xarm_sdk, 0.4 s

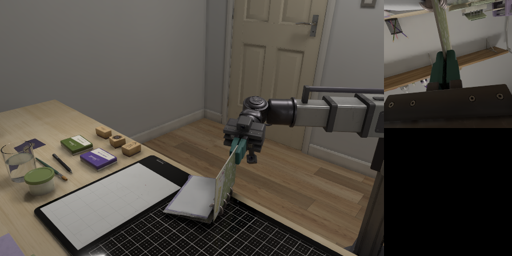R 550 -357 110, 90 34 -26, -35 94 -1, 2. Base. Camera 1078 3 468, -66 -63 -42, -69 72 1
arm.set_servo_cartesian([550.5, -356.9, 109.9, -177.3, 74.6, -156.9])
arm.set_gripper_position(22)
base.move(0.0, 0.0, 0.0)

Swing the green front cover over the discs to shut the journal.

arm.set_servo_cartesian([560.2, -357.6, 110.0, -178.8, 74.7, -158.5])
arm.set_gripper_position(0)
base.move(0.0, -0.2, 0.0)
